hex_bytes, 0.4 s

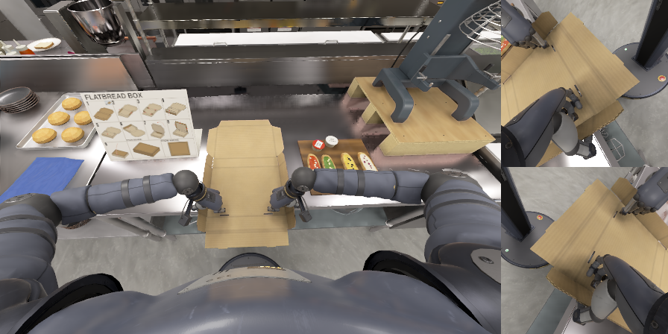R 140 660 227, 40 91 1, -91 40 -2, 29, tips 16 16 107, 16 76 108, 6 44 74, -10 41 66, -22 39 60. L -171 659 219, -41 91 0, -91 -41 -3, 31, tips 16 -14 108, 16 -77 109, 6 -44 74, -10 -40 66, -21 -39 60. Base. Head -4 57. Camera 675, 0 84 54, 100 0 0

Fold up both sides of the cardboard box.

6C78CA75779A7F17D4AEF8008008007FC8177FA8008008008008008008008008006E872D75B85C81D7E3B328087E67E67FE8097F1800800800800800800800800800800800800800800
